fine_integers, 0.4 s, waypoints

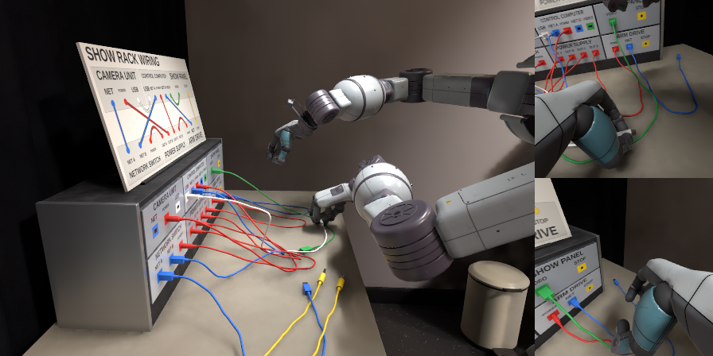R 783 -445 1002, 44 17 -88, 36 -93 0, 21, tips 24 29 133, 25 87 135, 9 54 92. L 614 -381 815, 16 -35 -92, -97 -23 -9, 0, tips 27 -48 146, 25 -72 149, 8 -55 79. Base. Camera 691 763 1275, 9 -96 -26, -100 -9 -1
78256,-44489,100193,-29105,-5396,-7327,2134,2401,2882,13316,2501,8714,13543,886,5397,9230,61381,-38113,81453,22740,-18381,5260,0,2674,-4757,14612,2507,-7220,14887,847,-5533,7922,0,0,0

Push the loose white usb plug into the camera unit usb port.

78255,-44491,100167,-29104,-5395,-7325,2144,2436,2851,13313,2515,8657,13548,887,5438,9195,61350,-38133,81417,22740,-18387,5265,5633,2036,-77,15220,2101,-10754,15435,847,-5432,9333,-4,-4,-3
